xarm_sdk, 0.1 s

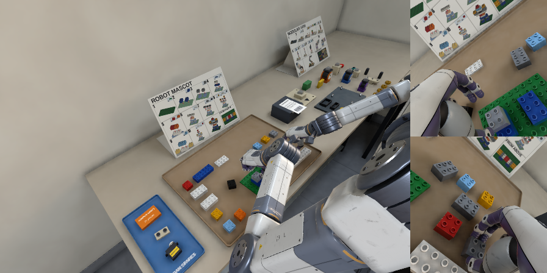R 420 -234 26, 0 0 -100, 100 8 0, 26, tips 15 26 124, 24 67 125, 7 68 125, -10 40 63, -21 40 57. L 431 14 80, 1 -1 -100, -100 -2 -1, 49, tips 15 -15 124, 23 -79 126, 6 -79 125, -9 -41 61, -22 -39 56. Base. Camera 114 481 784, 58 -45 -68, -66 -74 -8
right.set_servo_cartesian([420.2, -234.5, 25.5, 179.8, -0.1, 94.5])
right.set_gripper_position(227)
right.move_thumb(14.9, 26.5, 124.0)
right.move_index(24.3, 66.7, 125.3)
right.move_middle(6.6, 67.6, 124.7)
right.move_ring(-9.8, 40.4, 62.9)
right.move_little(-20.9, 39.8, 56.6)
left.set_servo_cartesian([431.3, 13.5, 79.7, -179.5, -0.6, -88.9])
left.set_gripper_position(433)
left.move_thumb(14.5, -14.7, 124.1)
left.move_index(23.1, -78.7, 125.5)
left.move_middle(5.8, -78.6, 124.9)
left.move_ring(-9.5, -40.7, 61.4)
left.move_little(-21.8, -39.0, 55.9)
base.move(0.0, 0.0, 0.0)

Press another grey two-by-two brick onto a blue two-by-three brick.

right.set_servo_cartesian([420.0, -232.3, 36.5, 180.0, -0.1, 94.5])
right.set_gripper_position(94)
right.move_thumb(17.9, 55.3, 113.3)
right.move_index(22.1, 50.9, 120.6)
right.move_middle(5.3, 53.8, 119.9)
right.move_ring(-9.8, 40.4, 61.4)
right.move_little(-20.9, 39.8, 54.6)
left.set_servo_cartesian([472.4, 43.3, 101.7, -179.6, -0.5, -88.6])
left.set_gripper_position(431)
left.move_thumb(14.6, -14.8, 124.1)
left.move_index(24.1, -77.9, 125.5)
left.move_middle(5.8, -78.4, 124.8)
left.move_ring(-9.5, -40.7, 63.4)
left.move_little(-20.9, -39.0, 57.9)
base.move(0.0, -0.2, 0.0)
